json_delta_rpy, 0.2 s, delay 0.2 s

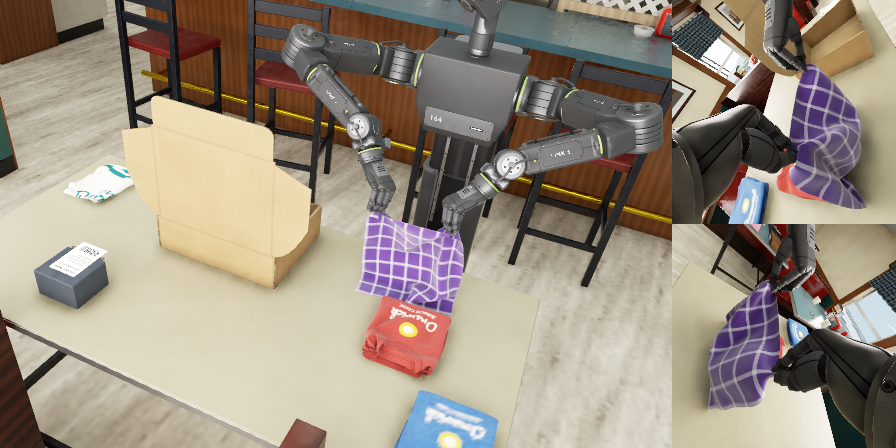R 491 -86 236, 13 0 -99, 53 85 7, 0, tips 12 37 104, 20 44 106, 3 37 105, -10 38 102, -23 40 92. L 491 93 243, 14 0 -99, -57 82 -8, 0, tips 13 -30 105, 17 -41 105, 2 -37 105, -11 -38 102, -23 -40 92. Base. Camera 1671 240 1031, -77 -28 -58, -40 91 9

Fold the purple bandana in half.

{"right": {"position": {"x": -14.1, "y": 0.2, "z": -13.5}}, "left": {"position": {"x": -14.2, "y": -0.5, "z": -13.2}}}
